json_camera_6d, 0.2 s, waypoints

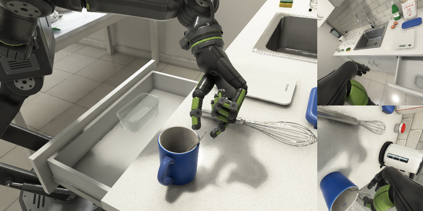R 87 39 472, -39 91 -16, 91 41 9, 10, tips 15 29 124, 15 64 126, 6 44 74, -10 40 66, -22 40 60. L -137 -431 794, 4 80 59, -96 19 -19, 96, tips 15 12 123, 21 -106 124, 4 -106 125, -13 -107 122, -28 -104 102. Camera 1354, -4 -80 -59
{"right": {"position": [0.087, 0.039, 0.472], "rotation": [-0.145, 0.114, 0.983, 0.909, 0.407, 0.087], "gripper": 0.010, "thumb": [0.015, 0.029, 0.124], "index": [0.015, 0.064, 0.126], "middle": [0.006, 0.044, 0.074], "ring": [-0.010, 0.040, 0.066], "little": [-0.022, 0.040, 0.060]}, "left": {"position": [-0.137, -0.431, 0.794], "rotation": [0.263, 0.566, -0.781, -0.964, 0.186, -0.189], "gripper": 0.096, "thumb": [0.015, 0.012, 0.123], "index": [0.021, -0.106, 0.124], "middle": [0.004, -0.106, 0.125], "ring": [-0.013, -0.107, 0.122], "little": [-0.028, -0.104, 0.102]}}

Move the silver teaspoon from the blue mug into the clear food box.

{"right": {"position": [0.081, 0.051, 0.470], "rotation": [-0.147, 0.113, 0.983, 0.908, 0.409, 0.089], "gripper": 0.006, "thumb": [0.015, 0.031, 0.123], "index": [0.015, 0.059, 0.125], "middle": [0.006, 0.044, 0.074], "ring": [-0.010, 0.039, 0.066], "little": [-0.022, 0.039, 0.060]}, "left": {"position": [-0.137, -0.431, 0.794], "rotation": [0.263, 0.565, -0.782, -0.964, 0.188, -0.188], "gripper": 0.096, "thumb": [0.015, 0.012, 0.123], "index": [0.021, -0.106, 0.124], "middle": [0.004, -0.106, 0.125], "ring": [-0.013, -0.107, 0.122], "little": [-0.028, -0.104, 0.102]}}
